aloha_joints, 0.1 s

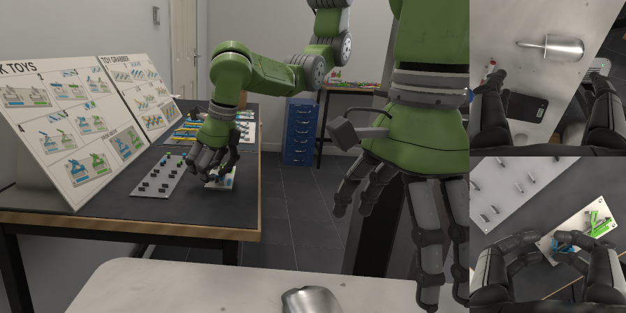R joints -40 -15 72 44 123 125 -46, 436 35 825, 14 -17 -98, -76 -64 0, 17, tips 18 -16 130, 18 16 131, -18 15 129, -18 -17 130. L joints 49 -43 91 69 111 159 151, 290 443 917, 0 0 -100, 0 -100 0, 126, tips 18 74 147, 18 -74 147, -18 -74 147, -18 74 147. Torso joints 689. Base. Camera 514 687 1108, -19 -92 -34, -98 19 4
[0.864, -0.753, 1.581, 1.207, 1.931, 2.769, 2.638, 1.00, 0.018, 0.074, 0.147, 0.018, -0.074, 0.147, -0.018, -0.074, 0.147, -0.018, 0.074, 0.147, -0.704, -0.270, 1.256, 0.772, 2.152, 2.190, -0.809, 0.13, 0.018, -0.016, 0.130, 0.018, 0.016, 0.131, -0.018, 0.015, 0.129, -0.018, -0.017, 0.130, 0.689, 0.000, 0.000, 0.000]

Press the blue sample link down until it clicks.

[0.862, -0.748, 1.580, 1.202, 1.931, 2.769, 2.640, 1.00, 0.018, 0.074, 0.147, 0.018, -0.074, 0.147, -0.018, -0.074, 0.147, -0.018, 0.074, 0.147, -0.701, -0.262, 1.221, 0.777, 2.171, 2.159, -0.787, 0.14, 0.018, -0.016, 0.131, 0.018, 0.016, 0.130, -0.018, 0.016, 0.130, -0.018, -0.017, 0.130, 0.688, 0.000, 0.000, 0.000]
